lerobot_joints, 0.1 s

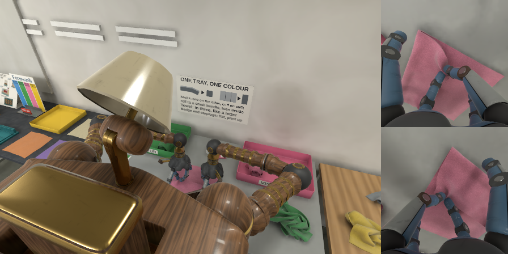R joints 36 81 -103 108 83 -82 -9, 586 -89 851, -10 -1 -99, 13 99 -2, 1, tips 0 -10 180, 115 0 177, 1 10 180, -116 0 177. L joints 38 84 -106 111 84 -79 -30, 572 103 852, -10 0 -100, 25 97 -3, 2, tips 0 10 180, 116 0 177, -1 -11 180, -116 0 177. Torso joints 315. Base. Camera -243 -282 1908, 75 29 -60, 35 -94 -1
{"right_j1.pos": 35.9, "right_j2.pos": 81.2, "right_j3.pos": -103.5, "right_j4.pos": 108.2, "right_j5.pos": 82.5, "right_j6.pos": -82.1, "right_j7.pos": -8.6, "right_grip.pos": 1, "right_thumb_x.pos": 0.0, "right_thumb_y.pos": -10.2, "right_thumb_z.pos": 179.9, "right_index_x.pos": 115.1, "right_index_y.pos": -0.1, "right_index_z.pos": 176.7, "right_middle_x.pos": 0.7, "right_middle_y.pos": 10.4, "right_middle_z.pos": 179.5, "right_ring_x.pos": -115.5, "right_ring_y.pos": -0.2, "right_ring_z.pos": 176.8, "left_j1.pos": 37.9, "left_j2.pos": 83.8, "left_j3.pos": -105.9, "left_j4.pos": 111.2, "left_j5.pos": 83.6, "left_j6.pos": -78.8, "left_j7.pos": -30.0, "left_grip.pos": 1, "left_thumb_x.pos": 0.0, "left_thumb_y.pos": 10.1, "left_thumb_z.pos": 180.3, "left_index_x.pos": 115.7, "left_index_y.pos": 0.2, "left_index_z.pos": 176.6, "left_middle_x.pos": -0.9, "left_middle_y.pos": -11.1, "left_middle_z.pos": 180.0, "left_ring_x.pos": -115.7, "left_ring_y.pos": 0.1, "left_ring_z.pos": 177.2, "t1.pos": 315.3, "forward.pos": 0.0, "left.pos": 0.0, "turn_left.pos": 0.0}

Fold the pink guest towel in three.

{"right_j1.pos": 35.9, "right_j2.pos": 81.0, "right_j3.pos": -103.6, "right_j4.pos": 107.9, "right_j5.pos": 82.3, "right_j6.pos": -81.9, "right_j7.pos": -8.8, "right_grip.pos": 0, "right_thumb_x.pos": 0.0, "right_thumb_y.pos": 7.8, "right_thumb_z.pos": 169.1, "right_index_x.pos": 115.2, "right_index_y.pos": -0.1, "right_index_z.pos": 176.6, "right_middle_x.pos": -0.3, "right_middle_y.pos": -14.1, "right_middle_z.pos": 163.9, "right_ring_x.pos": -116.0, "right_ring_y.pos": -0.2, "right_ring_z.pos": 177.1, "left_j1.pos": 37.8, "left_j2.pos": 83.7, "left_j3.pos": -106.1, "left_j4.pos": 110.9, "left_j5.pos": 83.4, "left_j6.pos": -78.8, "left_j7.pos": -30.4, "left_grip.pos": 0, "left_thumb_x.pos": 0.0, "left_thumb_y.pos": -8.4, "left_thumb_z.pos": 169.3, "left_index_x.pos": 115.3, "left_index_y.pos": 0.2, "left_index_z.pos": 176.8, "left_middle_x.pos": -0.5, "left_middle_y.pos": 13.2, "left_middle_z.pos": 163.9, "left_ring_x.pos": -115.3, "left_ring_y.pos": 0.1, "left_ring_z.pos": 177.4, "t1.pos": 315.3, "forward.pos": 0.0, "left.pos": -0.1, "turn_left.pos": 0.0}
